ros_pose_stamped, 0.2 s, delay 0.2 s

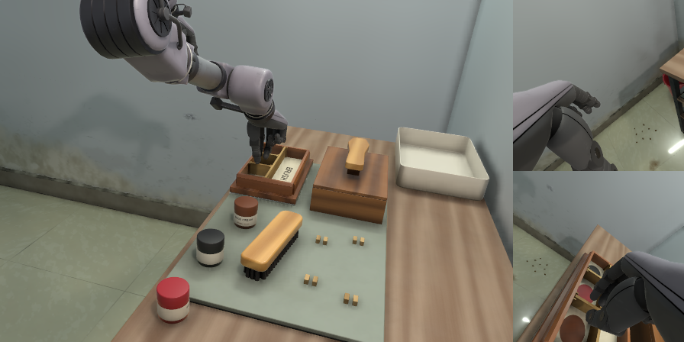R 369 -353 85, 7 -2 -100, 100 1 7, 13, tips 15 33 124, 22 61 125, 5 61 125, -11 40 66, -27 38 59. L 623 -12 218, 0 0 -100, -100 0 0, 96, tips 15 12 123, 26 -105 124, 5 -106 125, -16 -106 122, -40 -102 103. Base. Camera -520 -649 479, 86 29 -42, 35 -93 7
right_pose: {position: {x: 0.3688, y: -0.3532, z: 0.0852}, orientation: {x: 0.702, y: 0.712, z: 0.019, w: 0.030}}
right_gripper: {position: 0.0134}
right_thumb: {thumb_x: 0.0154, thumb_y: 0.0327, thumb_z: 0.1245}
right_index: {index_x: 0.0217, index_y: 0.0613, index_z: 0.1255}
right_middle: {middle_x: 0.0050, middle_y: 0.0611, middle_z: 0.1254}
right_ring: {ring_x: -0.0113, ring_y: 0.0403, ring_z: 0.0656}
right_little: {little_x: -0.0271, little_y: 0.0378, little_z: 0.0589}
left_pose: {position: {x: 0.6231, y: -0.0118, z: 0.2184}, orientation: {x: 0.707, y: -0.707, z: 0.000, w: 0.000}}
left_gripper: {position: 0.0960}
left_thumb: {thumb_x: 0.0150, thumb_y: 0.0120, thumb_z: 0.1231}
left_index: {index_x: 0.0259, index_y: -0.1054, index_z: 0.1244}
left_middle: {middle_x: 0.0050, middle_y: -0.1062, middle_z: 0.1253}
left_ring: {ring_x: -0.0161, ring_y: -0.1063, ring_z: 0.1217}
left_little: {little_x: -0.0397, little_y: -0.1020, little_z: 0.1032}
base: {forward: 0.0000, left: 0.0000, turn_left: 0.000}

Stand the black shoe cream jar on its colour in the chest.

right_pose: {position: {x: 0.2794, y: -0.3609, z: 0.1024}, orientation: {x: 0.800, y: 0.599, z: 0.012, w: 0.024}}
right_gripper: {position: 0.0422}
right_thumb: {thumb_x: 0.0153, thumb_y: 0.0168, thumb_z: 0.1247}
right_index: {index_x: 0.0231, index_y: 0.0769, index_z: 0.1255}
right_middle: {middle_x: 0.0050, middle_y: 0.0768, middle_z: 0.1254}
right_ring: {ring_x: -0.0116, ring_y: 0.0407, ring_z: 0.0654}
right_little: {little_x: -0.0274, little_y: 0.0380, little_z: 0.0589}
left_pose: {position: {x: 0.6228, y: -0.0118, z: 0.2182}, orientation: {x: 0.707, y: -0.707, z: 0.000, w: 0.000}}
base: {forward: 0.0002, left: 0.0001, turn_left: 0.000}
